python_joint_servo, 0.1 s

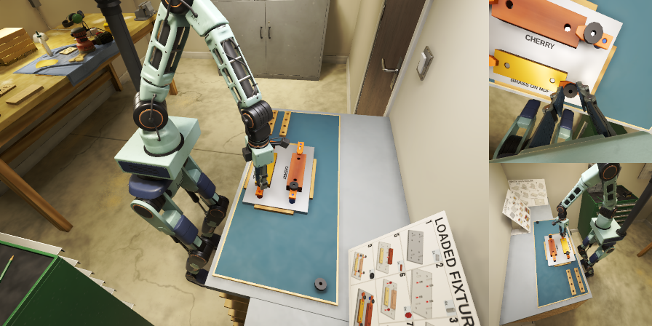R joints -31 27 -42 128 32 36 111, 401 -35 81, 0 1 -100, 57 -82 0, 30. Torso joints 404. Base. Camera 549 -608 786, -23 66 -72, 96 25 -8
arm.servo_j([-0.543, 0.471, -0.736, 2.227, 0.558, 0.627, 1.937])
arm.gripper.move(0.030)
torso.move(0.404)
base.move(0.000, 0.000, 0.000)

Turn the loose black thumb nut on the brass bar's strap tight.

arm.servo_j([-0.545, 0.472, -0.741, 2.229, 0.554, 0.621, 1.940])
arm.gripper.move(0.025)
